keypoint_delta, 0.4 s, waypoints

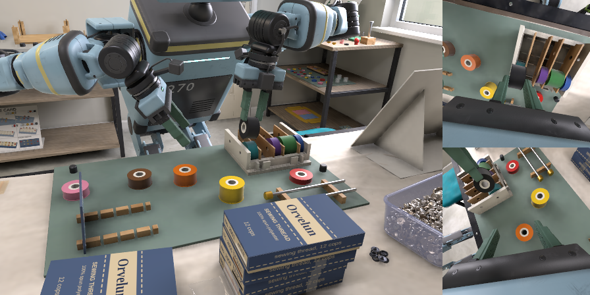R -77 320 741, 57 81 12, 10 9 -99, 74. L 83 312 829, -13 99 -5, 93 14 35, 31. Base. Camera 454, 1 44 90, 100 -2 0

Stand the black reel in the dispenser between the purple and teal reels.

R521492476472528481433529481 L515510502526496510537510515 B500500500
